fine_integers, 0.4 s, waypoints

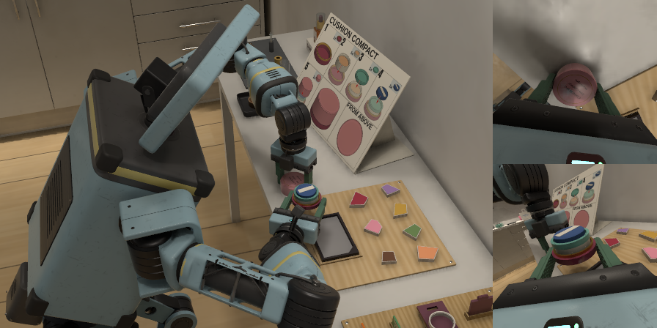R 457 -36 80, 57 82 0, 82 -57 -1, 70. L 465 104 18, 1 0 -100, 68 -74 1, 71. Base. Camera 74 -1259 1196, 15 77 -61, 97 -23 -5
45652,-3572,7957,-16415,-8468,-16303,7046,46474,10441,1752,29257,11365,113,7130,0,0,0

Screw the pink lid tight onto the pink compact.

45649,-3570,7964,-16412,-8466,-16306,6079,46478,10442,2750,29256,11362,109,6063,-1,-8,-1
